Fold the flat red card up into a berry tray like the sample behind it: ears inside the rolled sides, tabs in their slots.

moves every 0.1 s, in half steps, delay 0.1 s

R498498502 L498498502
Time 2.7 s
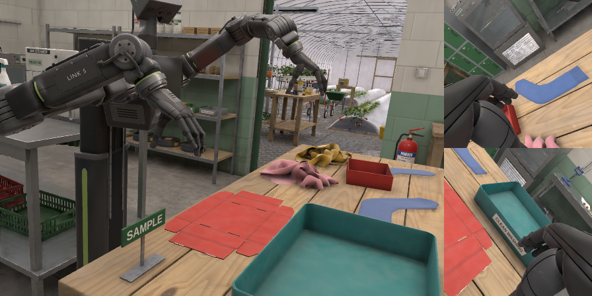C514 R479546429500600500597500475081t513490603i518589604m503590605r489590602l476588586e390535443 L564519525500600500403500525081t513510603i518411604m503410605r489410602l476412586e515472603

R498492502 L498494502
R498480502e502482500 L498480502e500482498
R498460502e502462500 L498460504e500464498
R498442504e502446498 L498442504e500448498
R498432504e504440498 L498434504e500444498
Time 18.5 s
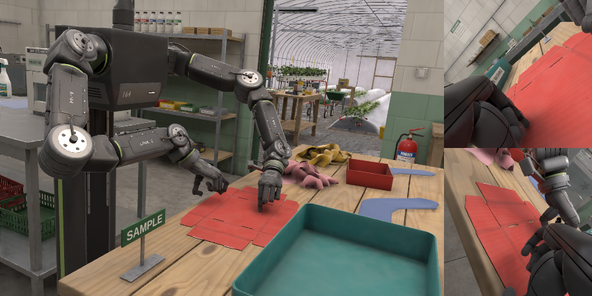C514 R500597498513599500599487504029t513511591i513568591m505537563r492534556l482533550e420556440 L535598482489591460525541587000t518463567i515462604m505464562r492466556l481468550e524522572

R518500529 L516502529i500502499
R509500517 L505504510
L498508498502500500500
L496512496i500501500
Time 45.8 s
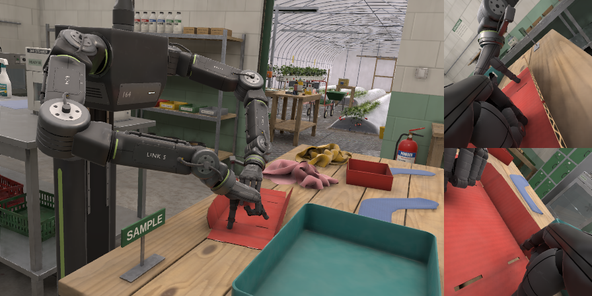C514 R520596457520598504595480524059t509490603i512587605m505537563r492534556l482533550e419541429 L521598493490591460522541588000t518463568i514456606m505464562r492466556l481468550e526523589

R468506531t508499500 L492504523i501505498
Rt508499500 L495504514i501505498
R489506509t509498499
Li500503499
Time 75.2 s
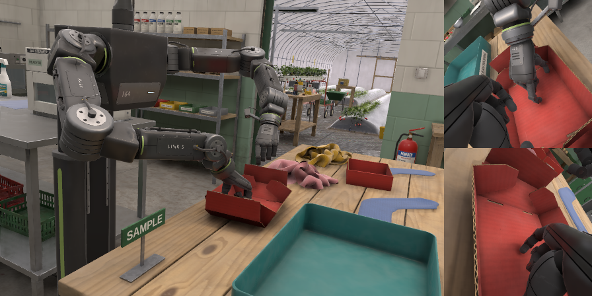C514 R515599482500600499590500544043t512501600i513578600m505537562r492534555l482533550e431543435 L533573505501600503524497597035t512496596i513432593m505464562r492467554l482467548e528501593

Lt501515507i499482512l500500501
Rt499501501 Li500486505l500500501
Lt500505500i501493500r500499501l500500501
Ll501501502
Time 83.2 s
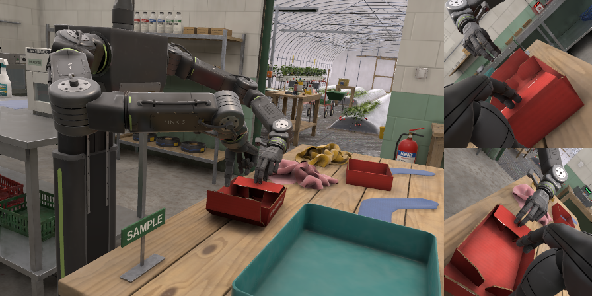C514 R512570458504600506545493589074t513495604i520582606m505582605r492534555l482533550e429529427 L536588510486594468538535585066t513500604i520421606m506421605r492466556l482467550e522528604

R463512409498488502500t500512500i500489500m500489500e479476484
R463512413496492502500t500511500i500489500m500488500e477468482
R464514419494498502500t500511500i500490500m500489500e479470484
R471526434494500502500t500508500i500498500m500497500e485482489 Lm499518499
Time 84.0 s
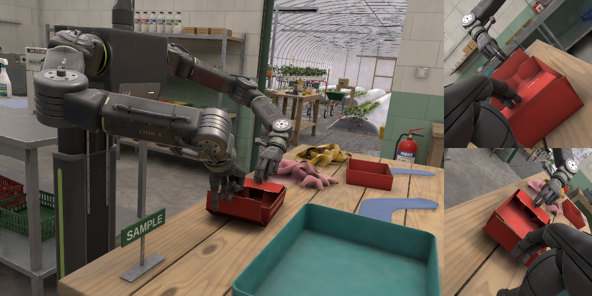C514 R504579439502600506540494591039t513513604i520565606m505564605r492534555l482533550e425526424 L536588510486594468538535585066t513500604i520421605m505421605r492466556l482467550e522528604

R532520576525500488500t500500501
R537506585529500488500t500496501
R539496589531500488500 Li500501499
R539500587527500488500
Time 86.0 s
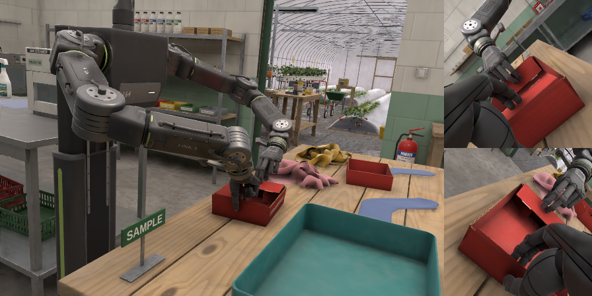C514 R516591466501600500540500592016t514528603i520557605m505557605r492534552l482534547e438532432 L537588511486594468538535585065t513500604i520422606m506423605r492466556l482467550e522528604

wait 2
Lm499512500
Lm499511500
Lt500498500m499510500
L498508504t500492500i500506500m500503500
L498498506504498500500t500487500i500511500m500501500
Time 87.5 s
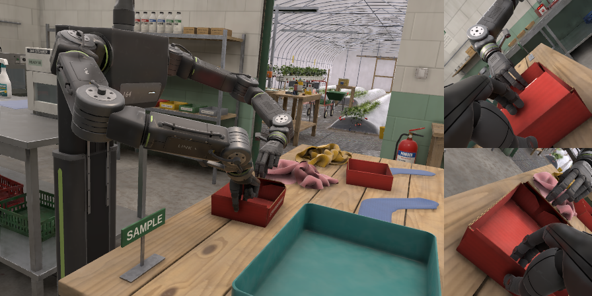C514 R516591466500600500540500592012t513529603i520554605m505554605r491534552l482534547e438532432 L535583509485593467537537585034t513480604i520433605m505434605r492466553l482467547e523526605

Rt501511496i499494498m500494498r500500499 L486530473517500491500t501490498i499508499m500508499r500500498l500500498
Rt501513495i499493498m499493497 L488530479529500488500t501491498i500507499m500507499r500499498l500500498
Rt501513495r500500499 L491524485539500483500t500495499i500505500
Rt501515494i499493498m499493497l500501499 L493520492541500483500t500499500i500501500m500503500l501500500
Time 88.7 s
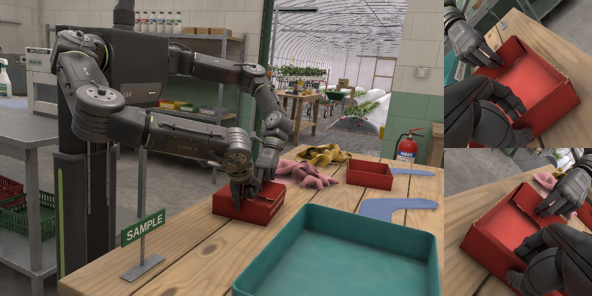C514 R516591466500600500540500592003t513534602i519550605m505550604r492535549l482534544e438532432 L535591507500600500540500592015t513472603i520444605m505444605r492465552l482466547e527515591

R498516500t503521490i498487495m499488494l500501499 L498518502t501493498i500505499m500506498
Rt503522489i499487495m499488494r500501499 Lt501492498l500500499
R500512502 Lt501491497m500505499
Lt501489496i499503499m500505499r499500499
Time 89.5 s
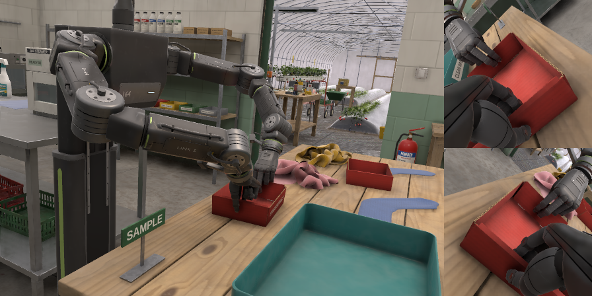C514 R516592466501600500540500592000t514535602i520548604m506548604r492536548l481535543e438533432 L534593507500600500540500592008t513469603i519449604m505449604r491465550l482466546e527516591

Lt502484493i500506498m500508497r500499499
Lt502483493i499506498m500508497r500500499l501500499
Lt503481492i499507498m500509496
hold
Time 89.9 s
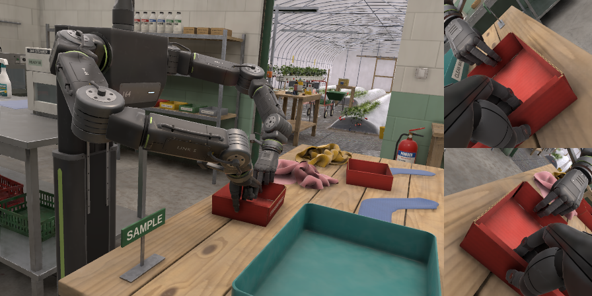C514 R516592466501600500540500592000t514535602i520548604m506548604r492536548l481535543e438533432 L535593507500600500540500592005t513468603i519450604m505450603r491465549l482465545e527516591

Lt503480491i499507498m499509496r500500499l500500499
Lt503479490i499507497
Lt503478489i499508497m499510495r500499499
hold
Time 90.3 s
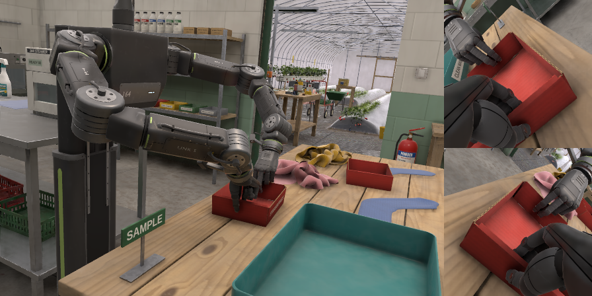C514 R516592466501600500540500592000t514535602i520548604m506548604r492536548l481535543e438533432 L535593508500600500540500592004t513467602i519451604m504451603r491465548l482466544e527516591

Rt506532478i496482491m498484491 L500504498t503477489m500511495
R500512504t506535475i496481490m498482489 L500504500t503476488i498509496m500511494
Rt507536474i496480489m498481489
Rt507535475 Lt504476487m499511494r500501501l500500501
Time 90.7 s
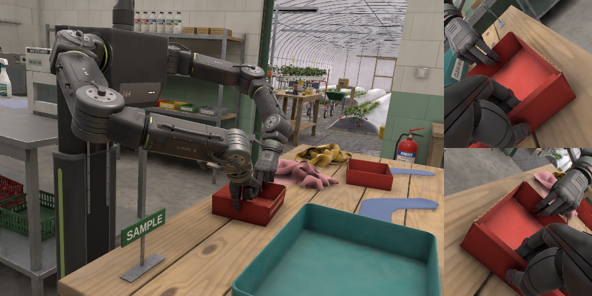C514 R516592466501600500540500592000t513535602i518548604m504548604r492536548l481535543e438533433 L535593508500600500540500592001t513465602i519452603m506452603r492464548l482466543e527517591

Rr500500499 Lt504475486i499509496m498512493
Ri497480490m499482490 Li499510496
Lt504474485m501513492
hold
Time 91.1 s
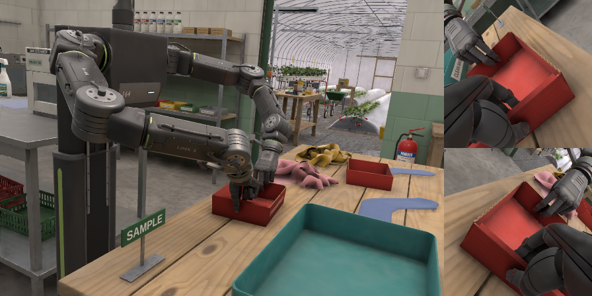C514 R516592466501600500540500592000t514535602i519547604m505547604r492536547l481535543e438533433 L535593508500600500540500592000t512465602i519452603m500453603r492465549l482466544e527517591

R500512504 Lt505472483i499511495m504514492r500499499l501500499
hold
R500514504t506533478i497482491m499484491 L500504498t505471482i498512494m503515491
R500520504t505528483i498486493m499487493 L498512498t503475487i498509496m502513493
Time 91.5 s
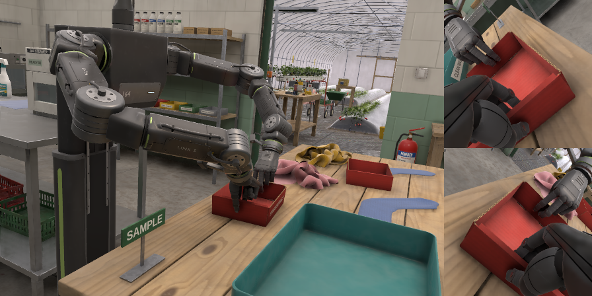C514 R516592466501600500540500592000t514535602i519547604m505547604r492536547l481535543e438533433 L535593508500600500540500592000t513465602i520452603m504453603r492464548l482466543e527517591

R500528504t503524487i498487495m499488494 L498518498t502480490i498507497m501510494r500500499l500499499
R500534502t502521490i498489496m499490495 L498526496t502483492i499505498m501509495
R498540502t502520491i496492497m500492496 L500534496t502485494i499504499m503508496
R500544500t502519492m501493497 L500540498m500505499
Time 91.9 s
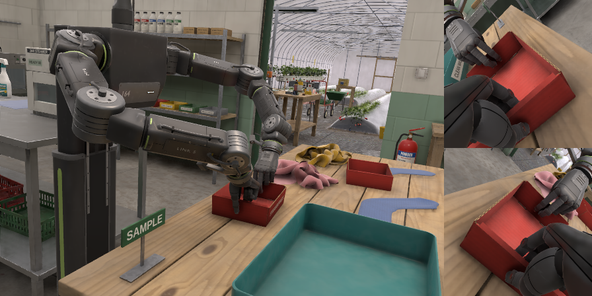C514 R516594466501600500540499592000t513533603i520546604m504546603r492537546l481535543e439534433 L535594508501600499540500592001t513467602i519453603m505454602r492463546l482465542e527518591

R500544498t502518492i498493497m501494498 L500544500t502485494i500502499m500503499
R500544498t502517493i499494498 Lt502485494m500502500
R498540498m500496499 L500540502
R498532496 L500528502t502485494
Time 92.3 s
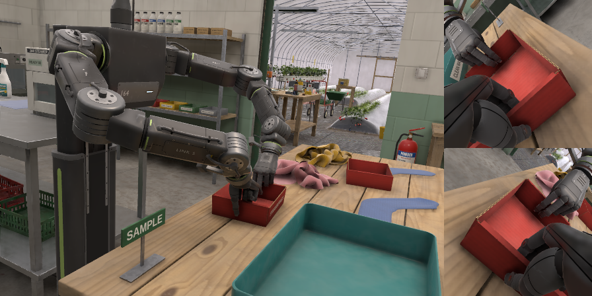C514 R516595467503600499540500592001t513531604i519545604m506545603r492537545l481535543e439535434 L535595507503600499540500591002t513469603i519454603m505454602r492464545l482465542e526519590

R498520496t502518493i499496498 L500518502i499500500m500501499e500504498
R498510496 L500510502
R498504496 L500504502t501486495
L500504502
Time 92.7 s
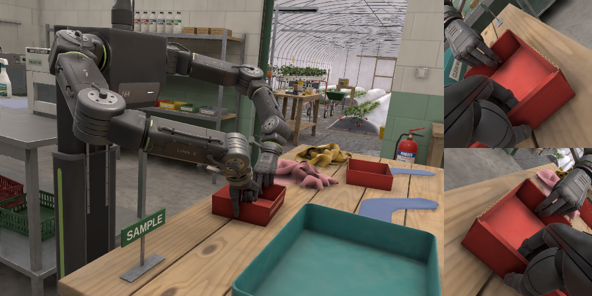C514 R516595466502600499540500592002t513531604i519545604m506545603r492537546l481535543e438534433 L535595507502600500541499591003t513469603i518453603m505454602r492464546l482465542e527517590

Rt502516494m499496498
hold
Lt502487495
Lt502486495i500503499m500504499
Rt501515495
R498504498t501507498i500497499m500498499 L498504500t501493498i500501500m500502500
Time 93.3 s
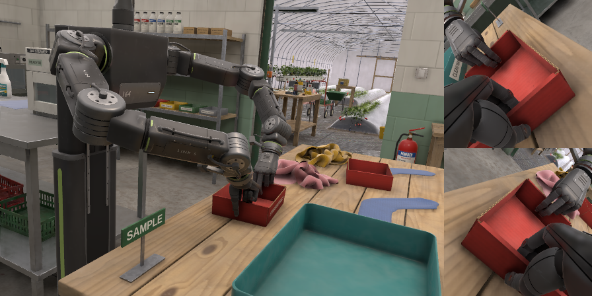C514 R516595466501600499540500592002t513531604i519546604m505546603r492537546l481535543e438534433 L535595507501600500540500591002t513468603i519453603m505453603r492463546l482464542e527517591

Rt501500500i500501500m501500500 Lt500501500i500499500m500500499
Rt500499500m500501500 L500502500m500499500
R498502498t500498500i500502500m500502500 Lt500502500i500498500m500498500
R498482498t500498500i500502500m500502500 L500482502t500502500i500497500m500497500
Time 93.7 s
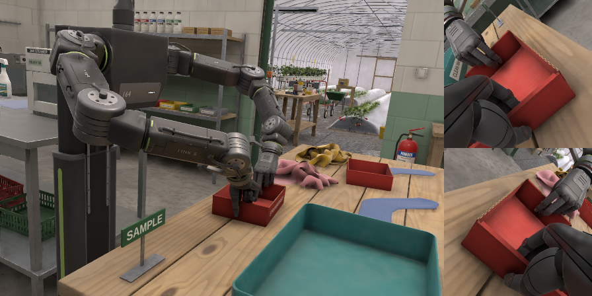C514 R516595466501600500540500592005t513529604i519548604m505547604r492537546l481535543e438534433 L535595507501600500540500592006t513470604i519452603m505452603r492464546l482465542e527517591

R498452498t500497500i500503500m500503500 L498452502t500503500i500496501m500496500
R494422496500506502500t500491500i500510501m500510501r500500502l500500501e490460477 L497420508500494502500t500511500i500489501m500489501r500502502l500501501e502450520
R483404491500514500500t500486500i501516501m500515501r500498505l501498503e475450468 L495402516500486500500t500516501i501483502m500483502r500502505l501502505e505432536
R471402484500526500500t500482500i501520501m500519501r500499503l501497504 L492402531500474500500t500520501i501479502m500480502r500501504l500501503e500426550
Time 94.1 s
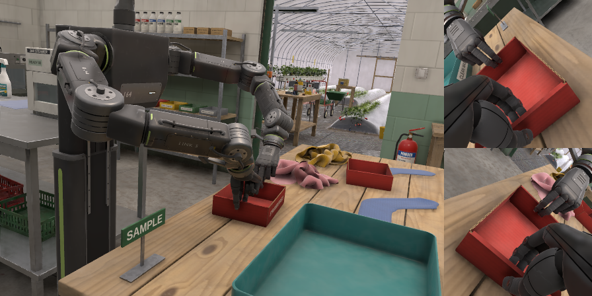C514 R516585465500600500542500591023t513522604i519557605m505557605r492536548l481535544e436529430 L535585508500600500538500593026t512480604i519441605m505442604r492466549l482466544e527510594

R462410477500536500500t500480500i501520500m500520500r500498505l501498504 L491410543500464500500t500520501i501478501m500480501r500501503l500501505
R458420471502542500500t500480500i500519500m500519500r500500503l500500503 L492420551500458502500t500520500i500480500m500481500r500500502e487422565
R455428467502546500500t500481499i500517499m500519500l500500502 L492428555500454502500t500519498i500484498m500482500l500501503
R453432466502548500500t500486499i500512499m500515500r500500502 L492432555500454502500r500500502e477436566
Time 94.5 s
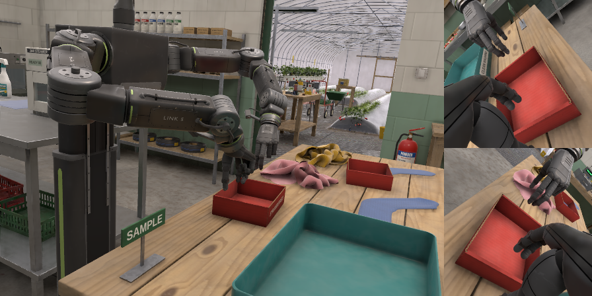C514 R510571461501600500561500580071t513498604i520582606m505581605r492535553l482533548e426522423 L534571515500600500517500599076t512504605i520414605m505417605r492466552l482467549e526497604

R453434466500548502500i500507499m500509500l500500501 L492434555500452500500e473456570
R453434468500548500500t500496499l500500501 L492436555500452500500r500500502l501500501e472480574
R453436468500546500500r500499501 L492436557500452500500m500499500
R462448475500538500500 L495448544500462502500r500500502
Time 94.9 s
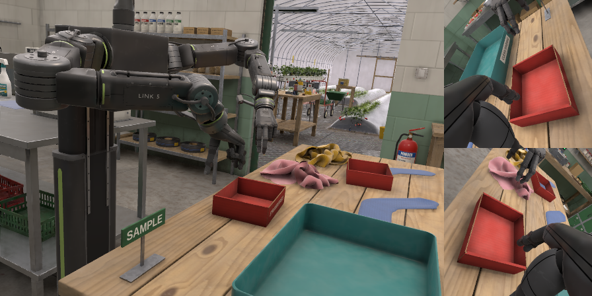C514 R503561455501600500580500561081t513490603i520589604m505590605r492534555l482533550e414516419 L533561524500600500491500600081t512511603i519415605m505411605r492466554l482467550e521492617

L496466528500476500500
hold
L498496504500496500500
hold
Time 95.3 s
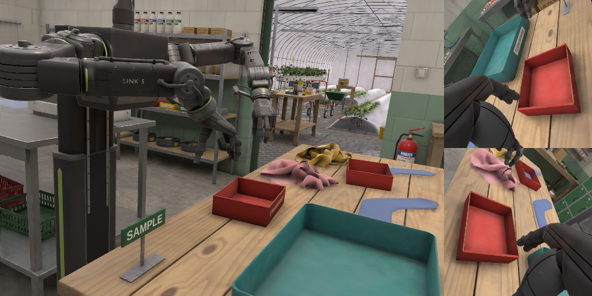C514 R500557453500600500585500552081t513489603i520589604m505590605r492534555l482533550e410514418 L533557528500600500480500598081t512511603i519415605m505411605r492466556l482467550e519491621

R498498500
R496498502500500500500
hold
L498500500
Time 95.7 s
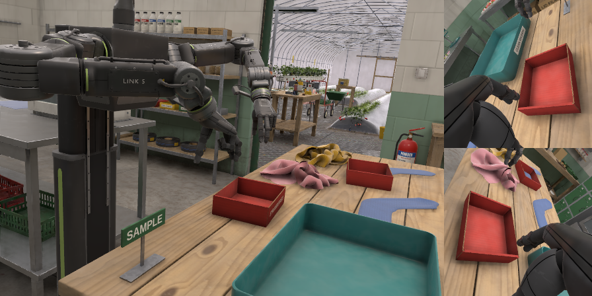C514 R500557453500600500585500552081t513489603i520589604m505590605r492534555l482533550e410514418 L533557528500600500480500598081t512511603i519415605m505411605r492466556l482467550e519491621

hold
hold
hold
hold
hold
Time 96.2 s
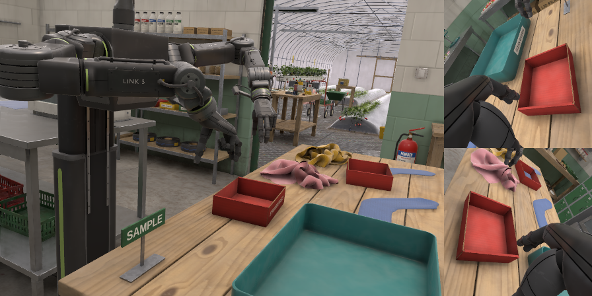C514 R500557453500600500585500552081t513489603i520589604m505590605r492534555l482533550e410514418 L533557528500600500480500598081t512511603i519414605m505411605r492466556l482467550e519491621

hold
hold
hold
hold
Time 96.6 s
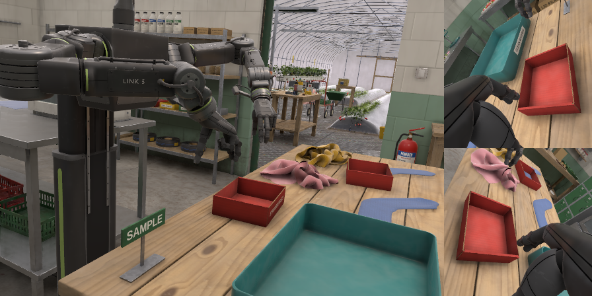C514 R500557453500600500585500552081t513489603i520589604m505590605r492534555l482533550e410514418 L533557528500600500480500598081t512511603i519414605m505411605r492466556l482467550e519491621

hold
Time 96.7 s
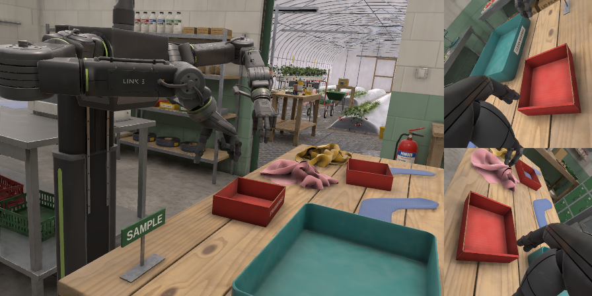C514 R500557453500600500585500552081t513489603i520589604m505590605r492534555l482533550e410514418 L533557528500600500480500598081t512511603i519414605m505411605r492466556l482467550e519491621

hold
hold
hold
hold
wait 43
done
